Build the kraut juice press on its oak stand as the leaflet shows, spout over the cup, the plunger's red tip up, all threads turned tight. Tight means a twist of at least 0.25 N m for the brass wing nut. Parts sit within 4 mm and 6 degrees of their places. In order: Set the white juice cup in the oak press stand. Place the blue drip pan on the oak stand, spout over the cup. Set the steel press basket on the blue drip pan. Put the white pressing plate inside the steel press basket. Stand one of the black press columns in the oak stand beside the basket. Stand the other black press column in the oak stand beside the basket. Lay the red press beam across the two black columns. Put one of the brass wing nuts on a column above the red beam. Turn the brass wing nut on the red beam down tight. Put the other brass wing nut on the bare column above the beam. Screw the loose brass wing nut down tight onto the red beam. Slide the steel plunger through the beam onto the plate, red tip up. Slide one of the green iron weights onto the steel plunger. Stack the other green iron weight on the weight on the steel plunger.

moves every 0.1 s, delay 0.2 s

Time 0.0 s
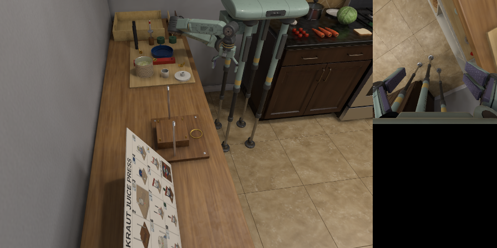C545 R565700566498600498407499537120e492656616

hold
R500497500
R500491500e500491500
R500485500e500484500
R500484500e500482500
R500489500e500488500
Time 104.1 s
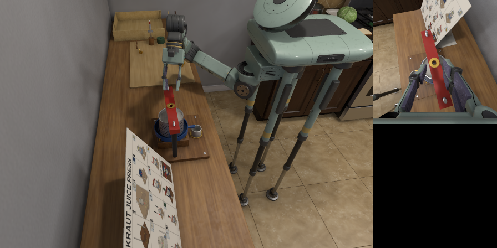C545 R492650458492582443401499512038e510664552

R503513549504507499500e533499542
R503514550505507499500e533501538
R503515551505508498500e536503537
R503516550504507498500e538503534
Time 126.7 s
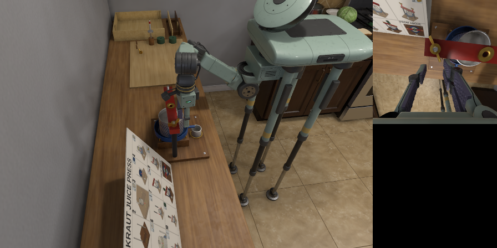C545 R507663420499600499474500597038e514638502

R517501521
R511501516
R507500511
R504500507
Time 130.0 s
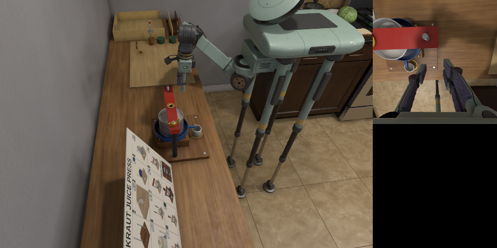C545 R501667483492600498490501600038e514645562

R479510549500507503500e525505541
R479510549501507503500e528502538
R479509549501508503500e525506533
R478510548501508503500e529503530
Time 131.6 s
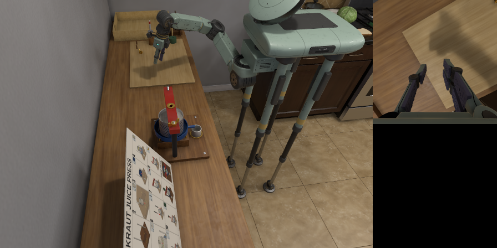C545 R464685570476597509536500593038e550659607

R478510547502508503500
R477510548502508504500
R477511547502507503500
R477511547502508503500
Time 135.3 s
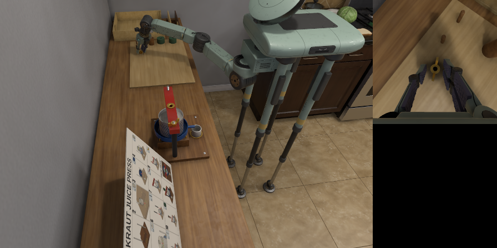C545 R427713645471591528570500572038e530675601

hold
hold
hold
hold
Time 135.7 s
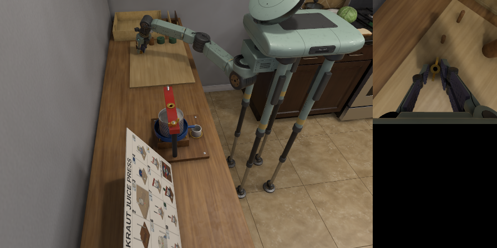C545 R427713645471591528570500572021e530675601

hold
hold
hold
hold
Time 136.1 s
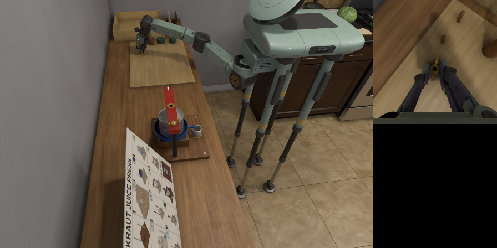C545 R427713645471591528570500572021e530675601

R500488499
R502476495500499500500
R506468484500497500500
R510468473500494500500
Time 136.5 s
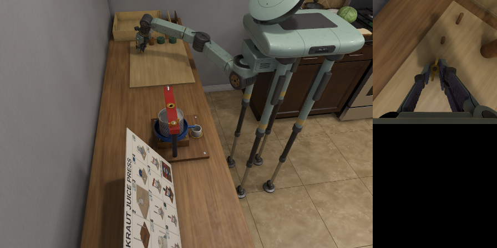C545 R427710644471591528570500572020e530674600

R513471463500492500500e519491512
R515473456499491499500e521491510
R517477454499490499500e519490509
R518479452499490499500
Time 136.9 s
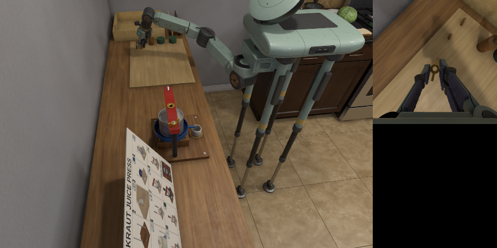C545 R432696631468591526563500578020e536668603

R518481453499490499500
R518482451499490499500
R518483451499490500500
R519483452499490500500
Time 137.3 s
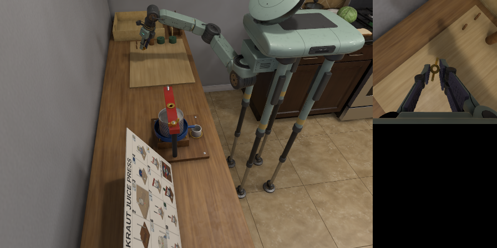C545 R439687610465591521550500587020e544664607

R519484452499489499500
R519485452500489499500
R519485449500489499500
R519485450499490499500
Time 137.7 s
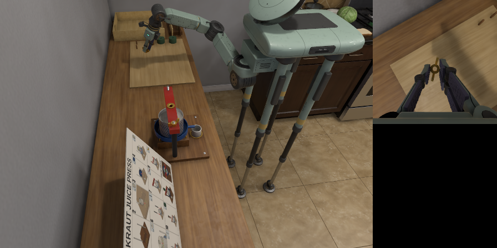C545 R448679587462591514534500594020e549659607

R519485451499490499500
R519485450499489500500
R519485449499489500500e492494493
R518486451499489499500
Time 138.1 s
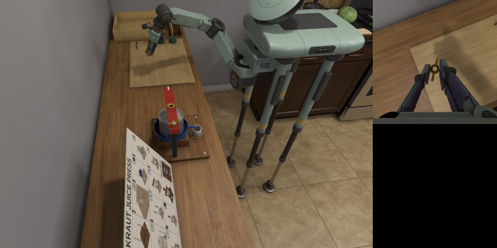C545 R457673565460591508519500598020e549655605

R518487450499489499500
R519486449500489500500
R519487450500489500500
R518487451499489500500
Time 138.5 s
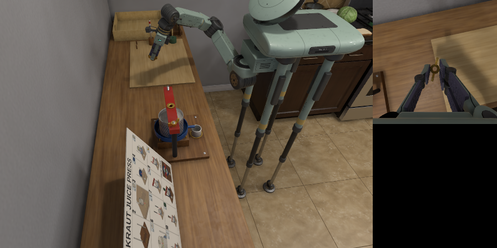C545 R463668546460592502505500600020e546652602

R518488451499489500500
R519487450500489500500
R518488450500489500500
R518488449499488500500e479491476
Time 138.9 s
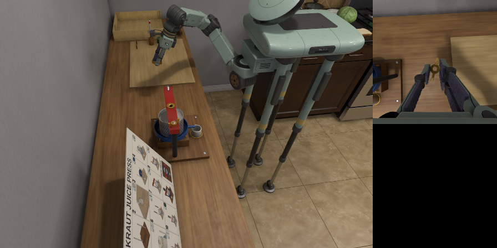C545 R472661521460591495487500599020e539645594

R517489449499488500500e469501473
R516490450500489500500e471500471
R516491450500489500500e479493469
R517492450499488500500e483491469
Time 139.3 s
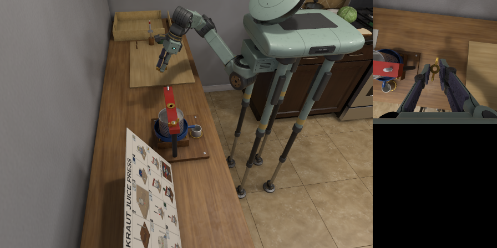C545 R480656499461591488470500595020e528643582

R514495454499489500500e478500469
R511498462499491500500e478504471
R508501473499494500500e485504480
R505503484500496500500
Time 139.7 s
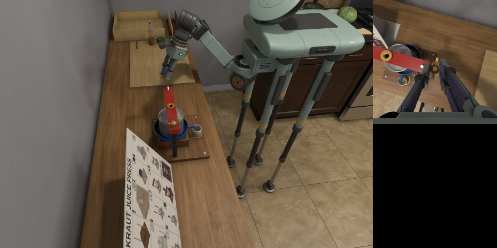C545 R486654479464591482455500589020e519642569

R502504493
R500504498
hold
R500501500
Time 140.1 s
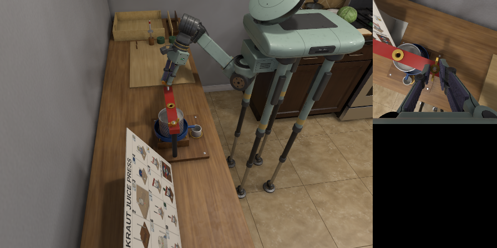C545 R487656475465591480452500588020e517642566

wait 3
R501502500499500500500
R501504500
R500507501
R500509501
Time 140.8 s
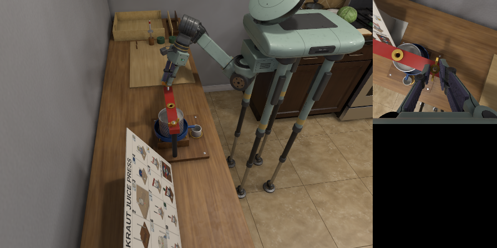C545 R487656474465591480452501588020e517643566

R500509500
R500509500
hold
R500502500
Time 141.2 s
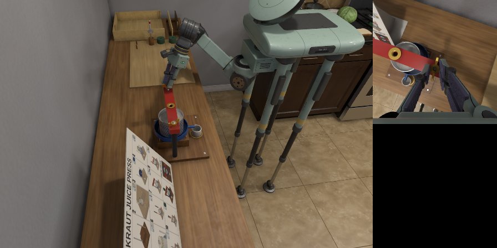C545 R487660475465591480452501588020e516645568

R500502500500500500500
hold
R500502500500500500527
hold
hold
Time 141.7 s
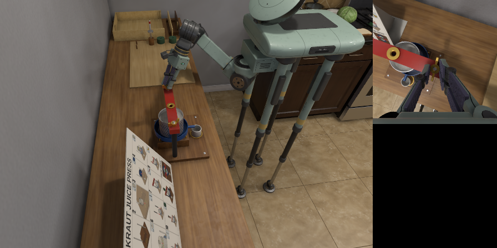C545 R487661475464591480452501588022e516645568

hold
hold
hold
R500500500500500499500
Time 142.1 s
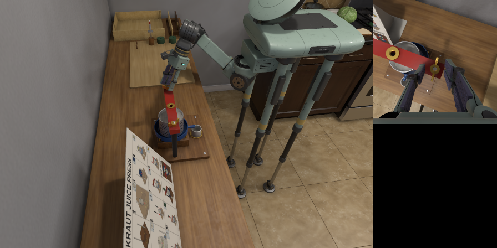C545 R487661475464591479452501588048e516645568

R500500499502500496500
R499501499505500492500
R499502499507500488500
R499503499509500486500
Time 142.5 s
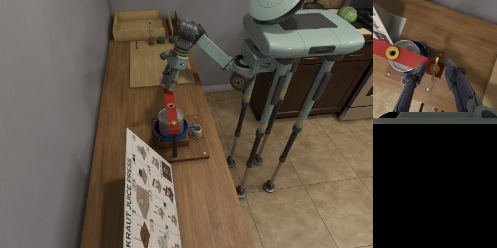C545 R487661475468593481452501588048e516645567

R499503499509500485500
R499503498509500485500
R498502499507500488500
R497501499505500492500
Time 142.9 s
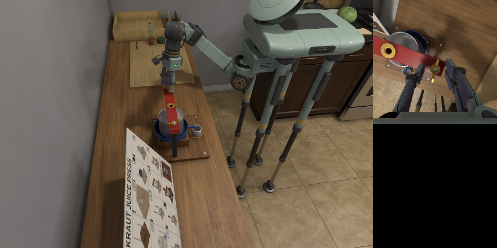C545 R487663474489599493452501588048e513643558

R487501499503499496500
R478501500501498499500
R475502506500498500500
R479501513500498501500
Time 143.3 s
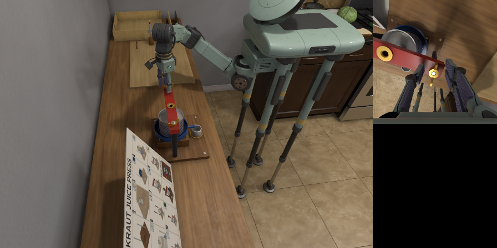C545 R483663474500600500451500587048e511642550

R487501520500498501500
R497501524500498500500
R507501524500498500500
R516500520
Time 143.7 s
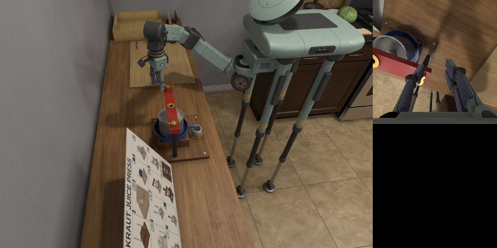C545 R476664481500600500448500586048e510645554

R522500512501498500500
R525500504
R523500493500498500500
R518500484500497500500
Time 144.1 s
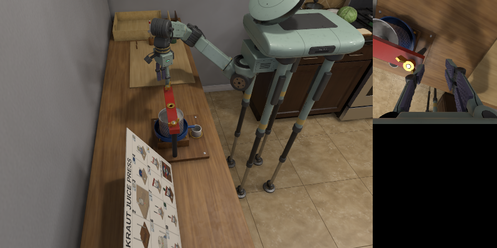C545 R484664487500600500446500584047e513645561

R509500477
R500501473500498499500
R490501476
R481500482499498500500
